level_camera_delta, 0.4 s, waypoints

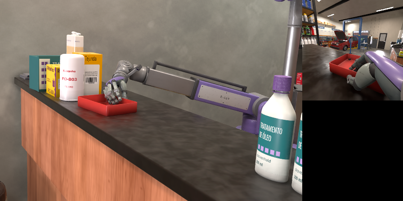R -103 278 1415, 33 72 -61, -62 -33 -72, 13, tips 15 35 121, 21 63 123, 4 63 123, -13 62 119, -28 63 108. Camera 1520, 1 19 98, 100 -5 0

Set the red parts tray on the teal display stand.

R500500500500500500491t500505501i500497500m500493500r500491500l500492499
